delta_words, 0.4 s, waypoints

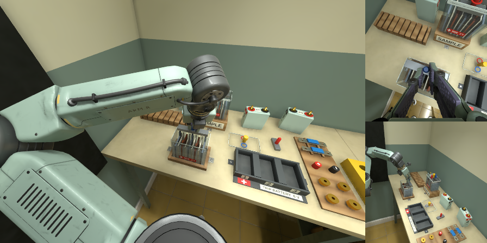R 39 330 348, -2 89 45, 100 0 4, 13. Base. Head -2 42. Camera 497, 0 67 74, 100 0 0

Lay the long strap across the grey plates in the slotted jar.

R down 16 near 1 tipaway 0 close 13 B500500500
